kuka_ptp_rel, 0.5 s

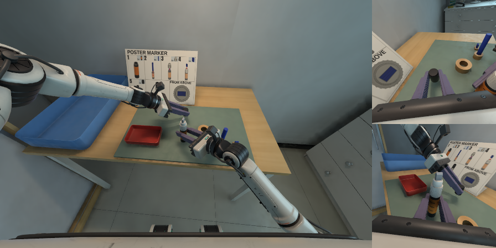R joints 7 19 -33 115 -151 42 -9, 496 20 830, 65 67 -37, 72 -70 0, 29. L joints 100 16 -144 68 -146 -28 69, 628 4 830, 29 -75 -59, -93 -36 0, 29. Torso joints 311. Base. Head 0 49. Camera 148 0 1277, 66 0 -75, 0 -100 0

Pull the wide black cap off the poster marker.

R: GRIP(0.0)
L: PTP_REL {A1 -5.21, A2 -0.81, A3 1.06, A4 -4.00, A5 0.58, A6 -0.41, A7 -2.98}
L: GRIP(52.4)
